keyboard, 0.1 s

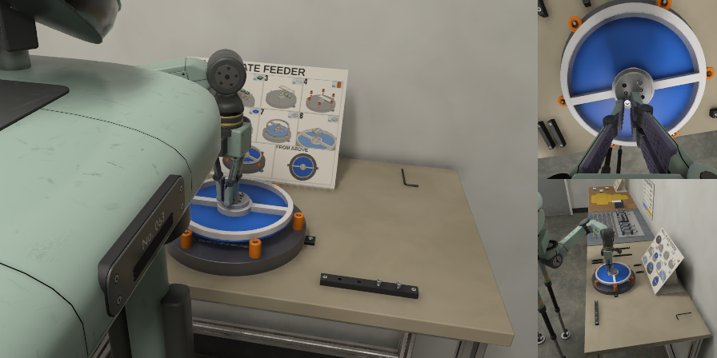R -66 487 891, 0 100 0, 93 0 -37, 9. Base. Camera 589, 2 45 89, 100 -4 0

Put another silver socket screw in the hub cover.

> a1 w2 e12 x3
